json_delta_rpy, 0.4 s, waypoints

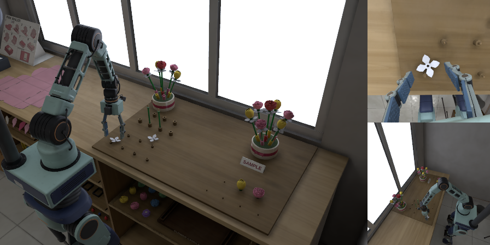R 422 133 60, -17 -5 -98, 29 -96 0, 77. Base. Camera -507 -971 1152, 65 47 -60, 56 -83 -3

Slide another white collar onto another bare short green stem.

{"arm": {"position": {"x": -2.7, "y": -0.3, "z": -22.8}, "rotation": {"roll": 0.0, "pitch": -0.2, "yaw": -0.1}}, "base": {"forward": 0.1, "left": 0.2, "turn_left": 0.0}}
